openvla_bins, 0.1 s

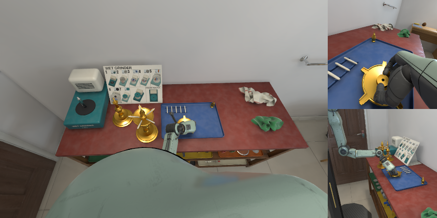R 156 119 1024, -6 16 98, 99 -12 8, 17, tips 23 31 129, 23 80 131, 8 53 82, -13 49 72. Base. Head -23 57. Camera 939, 0 -55 -84

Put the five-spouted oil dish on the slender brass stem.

128 127 127 128 128 128 4 128 128 128 128 128 128 128 128 128 128 128 128 128 128 128 128 128
